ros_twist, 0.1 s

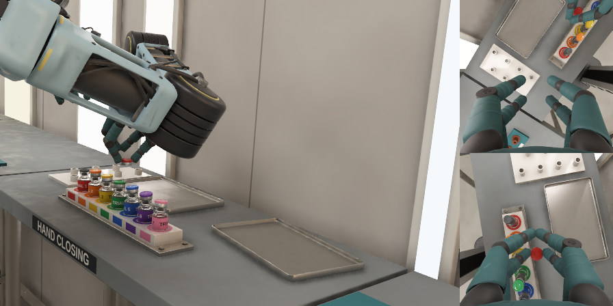R 479 69 116, 11 42 -90, 97 -26 0, 0, tips 19 -7 131, 19 6 131, -19 18 131, -19 -17 131. L 478 264 205, 12 -23 -97, -87 -50 1, 31, tips 19 24 131, 19 -24 131, -19 -24 131, -19 24 131. Base. Camera -165 -859 332, 70 69 -18, 71 -70 7

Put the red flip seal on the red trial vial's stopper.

right_twist: {linear: {x: -0.085, y: 0.165, z: -0.030}, angular: {x: 0.00, y: 0.00, z: 0.00}}
right_gripper: {position: 0.000}
right_thumb: {thumb_x: 0.000, thumb_y: 0.000, thumb_z: 0.000}
right_index: {index_x: 0.000, index_y: 0.000, index_z: 0.000}
right_middle: {middle_x: 0.000, middle_y: 0.000, middle_z: 0.000}
right_ring: {ring_x: 0.000, ring_y: 0.000, ring_z: 0.000}
left_twist: {linear: {x: 0.000, y: 0.000, z: 0.000}, angular: {x: 0.00, y: 0.00, z: 0.00}}
left_gripper: {position: 0.031}
left_thumb: {thumb_x: 0.000, thumb_y: 0.000, thumb_z: 0.000}
left_index: {index_x: 0.000, index_y: 0.000, index_z: 0.000}
left_middle: {middle_x: 0.000, middle_y: 0.000, middle_z: 0.000}
left_ring: {ring_x: 0.000, ring_y: 0.000, ring_z: 0.000}
cmd_vel: {linear: {x: 0.000, y: 0.000}, angular: {z: 0.00}}
